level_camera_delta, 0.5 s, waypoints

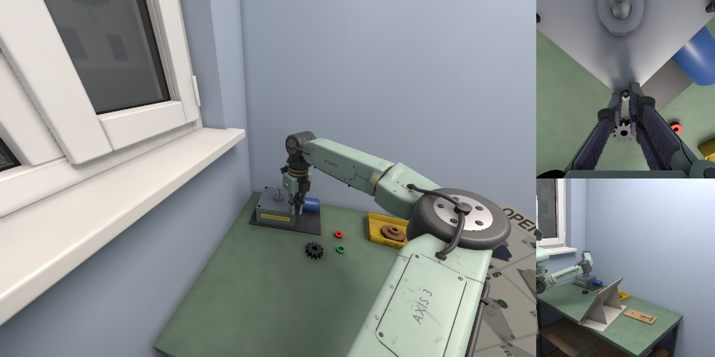R 96 437 517, 0 100 1, 87 0 50, 9. Base. Camera 536, 0 51 86, 100 0 0

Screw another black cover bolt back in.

R493500500499638500498 B500500500
